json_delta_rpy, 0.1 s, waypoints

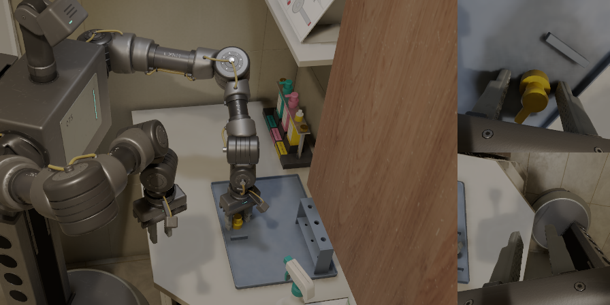R 401 -204 275, 0 0 -100, -68 -73 0, 28. L 534 103 20, 0 0 -100, -71 -70 0, 54. Base. Camera 686 -1036 1327, -13 73 -67, 97 22 6

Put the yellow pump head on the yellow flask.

{"right": {"position": {"x": -0.3, "y": 0.3, "z": -0.1}, "rotation": {"roll": -0.1, "pitch": -0.1, "yaw": 0.0}}, "left": {"position": {"x": 0.0, "y": 0.4, "z": -1.0}, "rotation": {"roll": 0.0, "pitch": -0.1, "yaw": 0.5}}}
